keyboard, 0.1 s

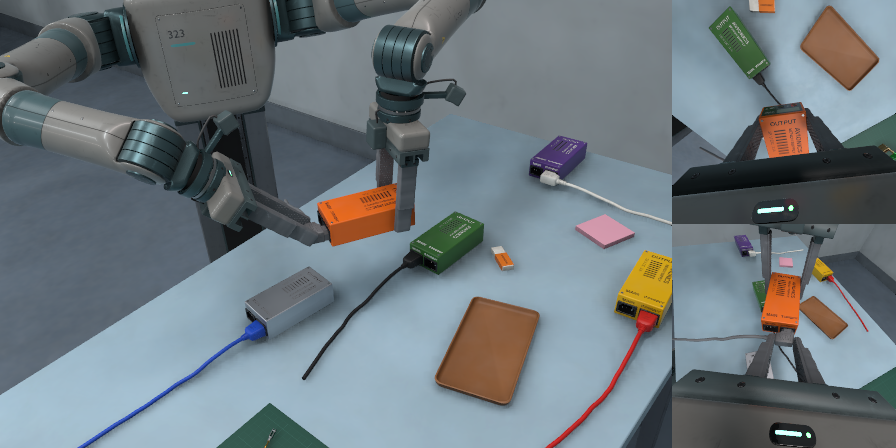R -95 547 792, 69 69 22, 30 1 -95, 35. L 46 563 850, -8 100 -3, 30 0 -95, 70. Base. Camera 748, -5 56 82, 100 8 0

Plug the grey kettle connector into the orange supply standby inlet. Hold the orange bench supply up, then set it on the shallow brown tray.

R> d1 f1 s1 q1 x10 L> x10
